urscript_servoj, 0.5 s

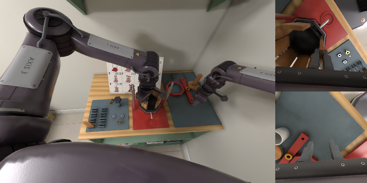R joints 97 42 -125 81 -60 10 69, 538 -301 129, 0 0 -100, -87 49 0, 40. L joints 105 15 -116 102 -66 9 55, 439 32 199, 1 1 -100, -87 50 -1, 9. Torso joints 828. Base. Head 11 54. Camera 129 12 729, 57 11 -82, 19 -98 0
servoj([1.7010, 0.7351, -2.1864, 1.4078, -1.0544, 0.1737, 1.2040]) # right
rq_move(163) # right
servoj([1.8289, 0.2664, -2.0219, 1.7738, -1.1529, 0.1518, 0.9642]) # left
rq_move(235) # left
set_torso([0.828])
set_base([0.000, 0.000, 0.0000])
set_head([0.1962, 0.9496])

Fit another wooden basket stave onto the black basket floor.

servoj([1.7007, 0.7346, -2.1864, 1.4065, -1.0544, 0.1744, 1.2034]) # right
servoj([1.8224, 0.2614, -2.0249, 1.7655, -1.1508, 0.1493, 0.9623]) # left
rq_move(205) # left
set_base([0.000, 0.000, -0.0001])
